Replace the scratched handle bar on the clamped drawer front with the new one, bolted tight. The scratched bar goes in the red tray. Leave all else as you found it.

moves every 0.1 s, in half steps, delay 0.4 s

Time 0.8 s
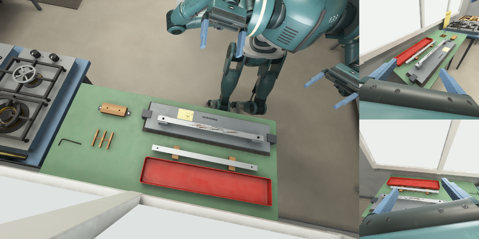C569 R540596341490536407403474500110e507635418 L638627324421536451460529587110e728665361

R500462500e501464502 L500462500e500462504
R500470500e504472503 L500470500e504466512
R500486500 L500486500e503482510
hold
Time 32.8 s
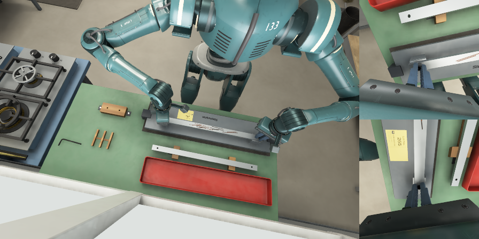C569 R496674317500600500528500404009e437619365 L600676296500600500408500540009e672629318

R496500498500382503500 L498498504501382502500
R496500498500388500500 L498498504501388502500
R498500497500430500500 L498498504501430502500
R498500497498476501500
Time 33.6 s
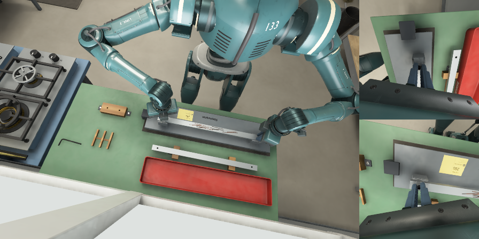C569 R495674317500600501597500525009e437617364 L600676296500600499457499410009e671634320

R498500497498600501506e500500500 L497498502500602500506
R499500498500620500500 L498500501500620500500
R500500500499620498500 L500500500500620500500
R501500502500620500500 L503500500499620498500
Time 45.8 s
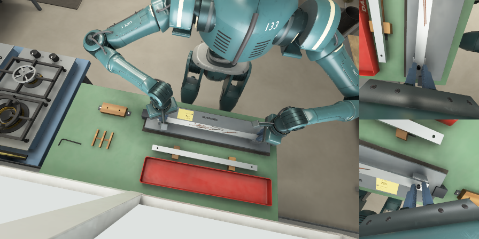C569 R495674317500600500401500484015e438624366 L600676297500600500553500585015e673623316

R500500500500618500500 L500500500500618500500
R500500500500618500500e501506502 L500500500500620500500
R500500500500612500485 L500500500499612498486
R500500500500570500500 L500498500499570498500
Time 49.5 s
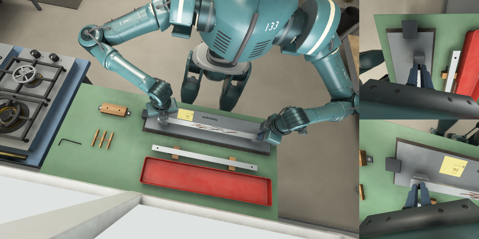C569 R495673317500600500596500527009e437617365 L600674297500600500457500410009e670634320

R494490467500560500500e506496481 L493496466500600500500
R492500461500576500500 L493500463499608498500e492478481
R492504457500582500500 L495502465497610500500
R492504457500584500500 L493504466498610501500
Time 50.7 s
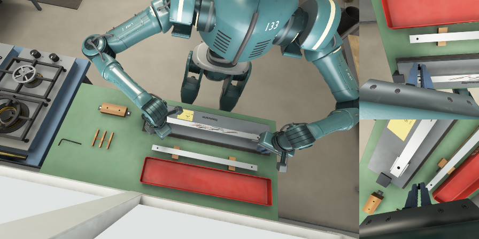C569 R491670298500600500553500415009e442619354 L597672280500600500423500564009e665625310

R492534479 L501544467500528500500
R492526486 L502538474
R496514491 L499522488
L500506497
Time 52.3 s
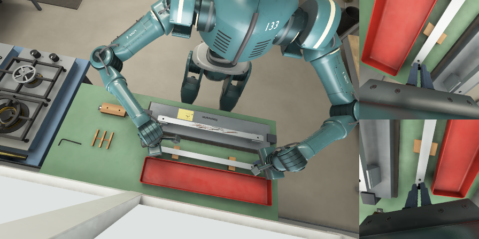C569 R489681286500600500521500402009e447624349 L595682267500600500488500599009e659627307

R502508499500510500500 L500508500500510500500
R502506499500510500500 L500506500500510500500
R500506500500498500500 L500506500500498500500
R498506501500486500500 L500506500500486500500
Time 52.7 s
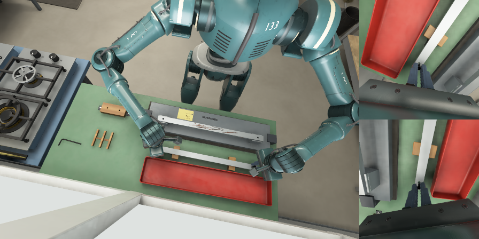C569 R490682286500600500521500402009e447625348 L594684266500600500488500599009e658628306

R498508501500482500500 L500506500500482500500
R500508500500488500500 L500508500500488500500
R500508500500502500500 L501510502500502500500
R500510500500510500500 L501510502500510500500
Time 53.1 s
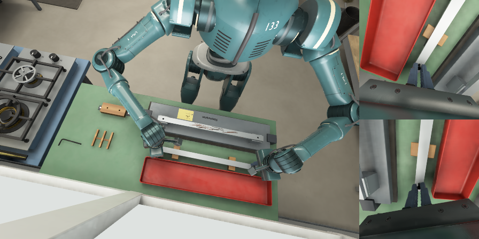C569 R490684286500600500519500402009e447625348 L594685266500600500490500600009e657628307

R500508500500508500500 L500508500
R500508500 L500508500
R500508500 L500510500
R500508500 L500508500
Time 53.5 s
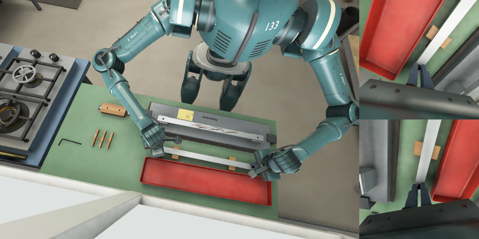C569 R490686286500600500523500403009e448626348 L594687266500600500486500599009e657629307

hold
hold
R500502500
R500500500 L500500500
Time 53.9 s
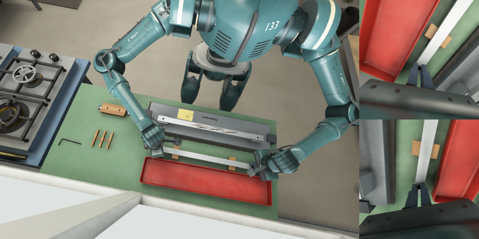C569 R490687286500600500521500402009e448627348 L594689266500600500488500599009e657630307

hold
R500500500500500500513 L499500498500500500513
hold
L500500500
hold
R500496500 L500496500
R500480500 L500480500
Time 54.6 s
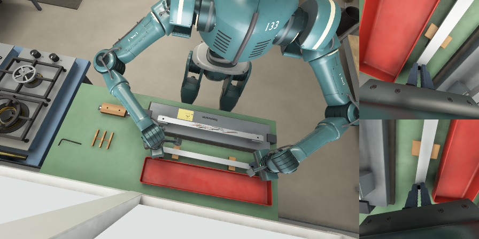C569 R490687286500600500521500402016e448627348 L594689266500600500488500599017e657630307

R501462502499500498522 L501462502501502502522
R505448511500504493500 L499448513500504507500
R512440524500510486500 L497440527499508513500
R526440548499522471500 L492440555501516526500
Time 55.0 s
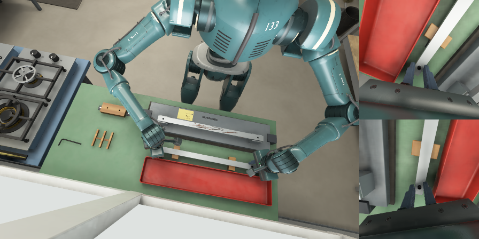C569 R490687286500600500521500402022e448626348 L594688266500600500488500599022e657629307

R540446570500532458500 L492446582502524540500
R547466587499534454500 L490466600502528548500
R546486590499534454500 L490488605503528547500
R540504582503530459500 L491504595503524539500
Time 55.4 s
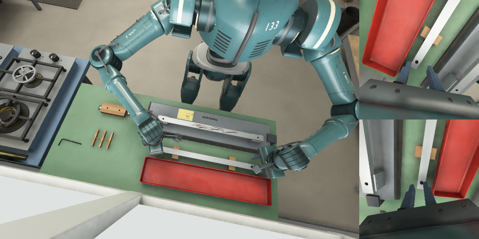C569 R492675290508600499515498401022e443622354 L593677270493600500492499600044e664625310

R533510565503524466500 L493512576501518533500
R520508535501514480500 L496510542501510519500
R506504513 L499504513
hold
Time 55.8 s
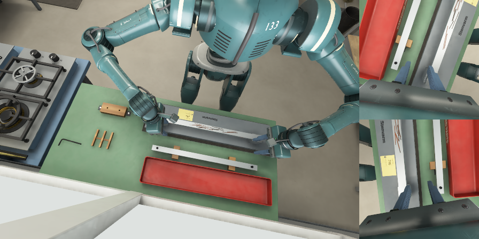C569 R501669308539592493489497401044e434619375 L592671291461592506512498599044e680624325

hold
hold
R504508499500500500494 L496506501500502500494
R509514499 L491514501
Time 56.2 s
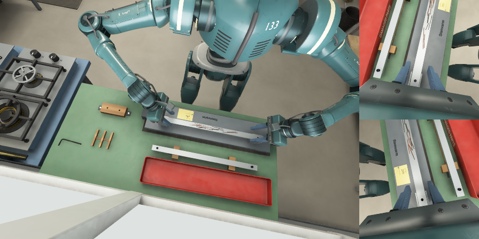C569 R505671315549586490481499402044e433617381 L591672299451587509518500598044e684623330

R513518498500498500494 L490518502500500500495
R513520498 L488520501
R510518498 L490518500
R509514499 L493514500
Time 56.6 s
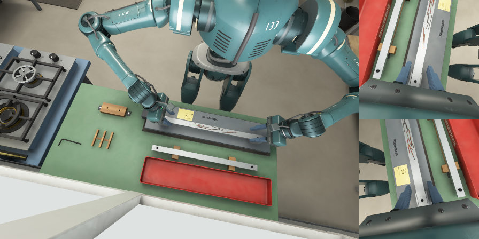C569 R506672315549586490481500402038e433618380 L590674299451587510519500598038e683624329

R504508499 L496508501
hold
R500500500
R500500500501500502494 L500498500500502500494
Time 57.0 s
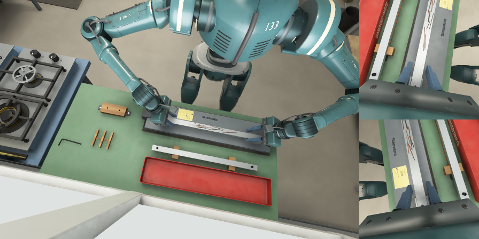C569 R508676314549586490481500402035e434621378 L588677299451587510519500598036e682627328

hold
L500500500500500500494
R500500500500500500494 L500500500500500500494
L500500500500500500494
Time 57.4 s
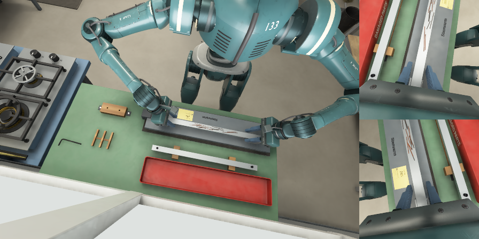C569 R508676314549587491481500402034e434621378 L588678299451587510520500598034e681627328

R499500498500500500494 L500500500500500500494
hold
R499500498500500500494 L500500500500500500494
R499496498 L500498500
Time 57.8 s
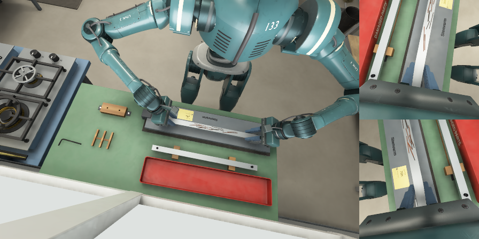C569 R508676315549587491482500402024e434621378 L588678299451587510520500598024e681627328

R499482498 L502482499
R500466493 L500466493
R495468462 L497468465
R492482430e513512449 L493482431
R489498405e522518433 L490498406501500502500
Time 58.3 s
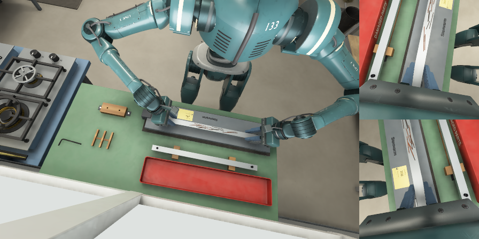C569 R508675315549587491482500402024e434621378 L588676299451587510520500598024e681627328

R488508396 L489508398
R487510392499500498500 L490510395498498501500
R487512392 L488510393
R487512392 L489512390
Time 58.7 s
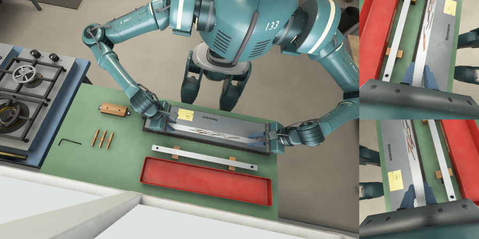C569 R507671301549587492483500402024e437623368 L586672286451587510520499598024e676628322

R488516396 L488514393498498501500
R489526408 L492524408
R491538428 L493536427
R493550459 L496550456
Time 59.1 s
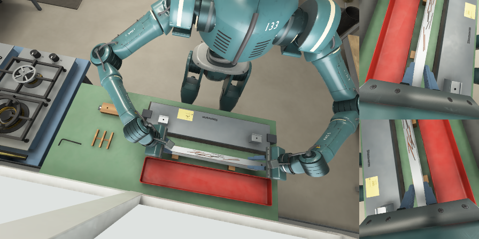C569 R504673278549587492483500401024e447628351 L584675263451586510520499598024e663630311

R496558483 L499558481
R499556498 L500556497
R498544501 L502544499
R498524501 L502524499
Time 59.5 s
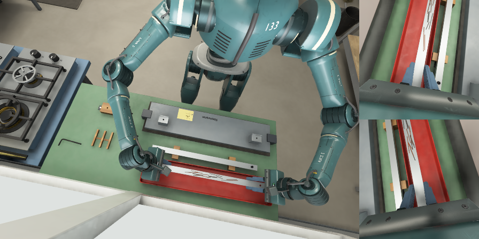C569 R503681262550586492483500401024e457630340 L582682248450586510519500598024e651632305

R498508501 L502508499
hold
R498498501501500502500
hold
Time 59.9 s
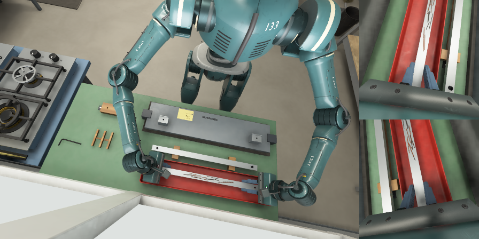C569 R503690261550586491483500401024e459634339 L582692247450586510519500598024e649635305

hold
R498500501
R498504501 L502502499
R498508501 L502508499
R498510501 L500510500
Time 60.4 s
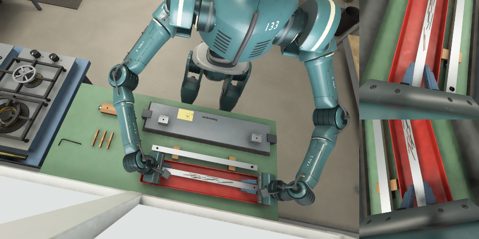C569 R503690261549586491483500401024e459634339 L582692247450586510519500598024e649635305

R498510501 L500510500
R498510501 L502508499
R498512501 L502508499
R500500500 L500500500500500500500
hold
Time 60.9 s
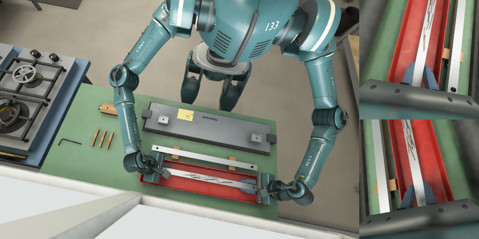C569 R503692261549586491483500401024e460634339 L582694247450586510519500598024e648636306

hold
hold
hold
hold
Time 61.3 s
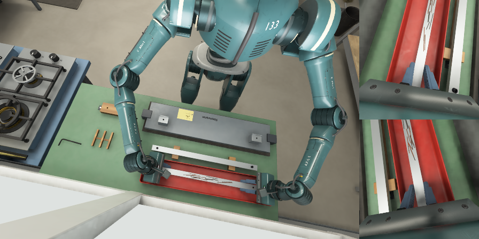C569 R503692261549587492483500401024e460634339 L582694247450586510519500598024e648636306

R498500501500500500512 L500500500500498500512
hold
L500500500499500498500
hold
R500498500 L500498500500500500500
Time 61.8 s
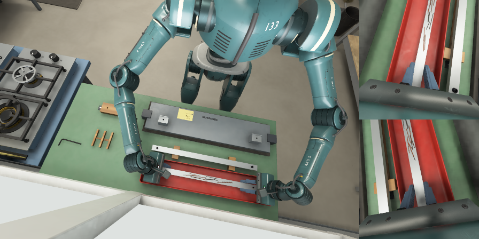C569 R502692261549587491483500401028e460634339 L582694247450586509518500598030e648636306

R500478500 L500480500
R500452500 L500454500
R501432502 L501434502
R500428510500500500508 L503428508500500500508
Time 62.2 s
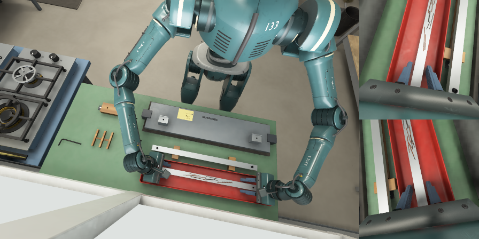C569 R502692261549587491483500401036e460634339 L582694247451587509518500598036e648636306

R495444538 L505444535
R490470576500502500500 L510466569500502500500
R486498595 L512496590
R486514595502502499500 L512516590
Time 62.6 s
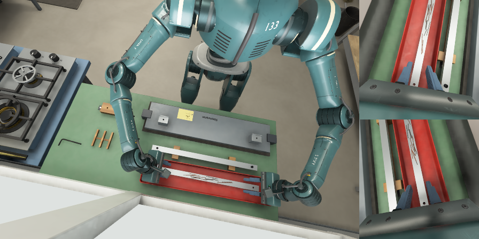C569 R502680262549587491483500401039e456630340 L582682248451586509518500598036e652632305

R492532565 L509532562
R497540527 L504538524
R501532504500500500500 L500530503
hold
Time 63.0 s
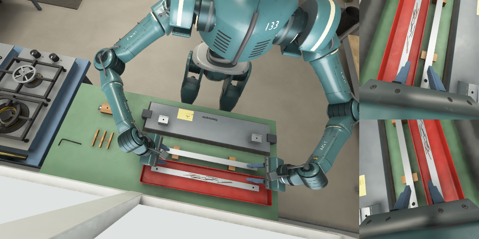C569 R500678281549587491481500402044e444628356 L584680265451587509519501598044e665632313

hold
hold
hold
R503506500500500500494 L496508501500500500494
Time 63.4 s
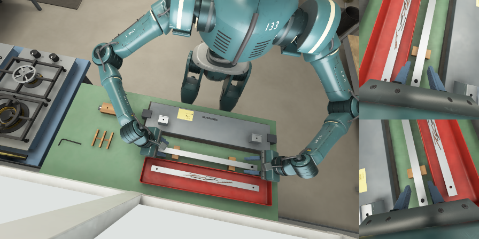C569 R499683284549587490481500402044e443630359 L585685268450586509519500598044e666634315

R507514500 L492514503
R510520498500498500497 L491518504502502499497
R512518496 L490518502
R510516498 L490518502
